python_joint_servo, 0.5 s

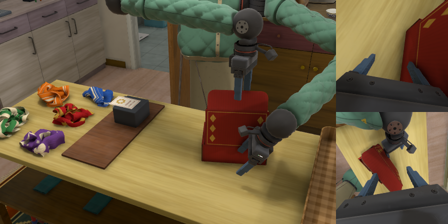R joints 105 7 -98 77 -80 85 -4, 842 187 297, 10 0 -99, 95 -29 9, 78. L joints 82 41 -93 78 -64 71 -58, 895 200 63, -14 -51 -85, -99 -1 17, 90. Torso joints 600. Base. Camera 1838 185 825, -83 -20 -52, -21 98 -4
right.servo_j([1.838, 0.120, -1.715, 1.347, -1.390, 1.479, -0.064])
right.gripper.move(0.078)
left.servo_j([1.437, 0.719, -1.616, 1.360, -1.108, 1.237, -1.005])
left.gripper.move(0.090)
torso.move(0.600)
base.move(0.000, 0.000, 0.000)

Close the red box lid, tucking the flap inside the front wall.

right.servo_j([1.807, 0.147, -1.738, 1.455, -1.429, 1.431, 0.010])
left.servo_j([1.436, 0.718, -1.616, 1.357, -1.108, 1.238, -1.006])
